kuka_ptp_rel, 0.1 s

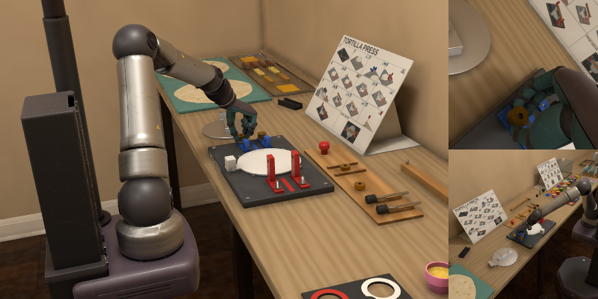R joints -80 36 -29 86 -9 32 45, 407 485 51, -2 0 -100, 93 37 -2, 17, tips 13 31 124, 24 64 125, 5 62 124, -10 40 62, -21 39 56. Torso joints 581. Base. Camera -15 -1067 682, 21 90 -39, 96 -26 -7

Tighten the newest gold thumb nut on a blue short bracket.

PTP_REL {A1 -0.99, A2 3.77, A3 -2.63, A4 -5.06, A5 1.81, A6 8.94, A7 8.71}
GRIP(2.7)
SET_thumb({thumb_x -0.1, thumb_y -2.0, thumb_z 1.5})
SET_index({index_x 0.2, index_y 1.1, index_z 0.8})
SET_middle({middle_x 0.1, middle_y 0.8, middle_z 1.0})
SET_ring({ring_x 0.0, ring_y 0.0, ring_z -1.4})
SET_little({little_x -0.2, little_y 0.3, little_z -1.2})
